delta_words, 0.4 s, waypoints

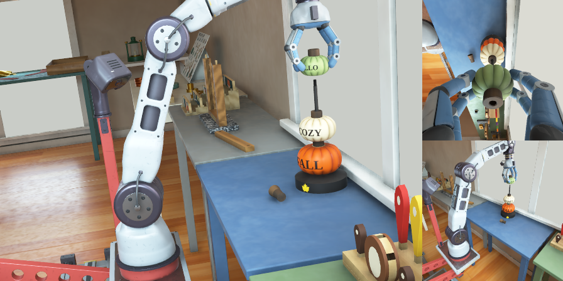R 232 200 1392, 1 99 -17, 99 1 11, 56, tips 19 -36 146, 18 36 146, -18 35 146, -18 -35 146. Camera 512, -3 25 97, 99 11 0

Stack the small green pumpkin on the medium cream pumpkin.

R left 1 down 7 near 2 tipaway 0 close 15t500530491i500458484m500458484r500542484
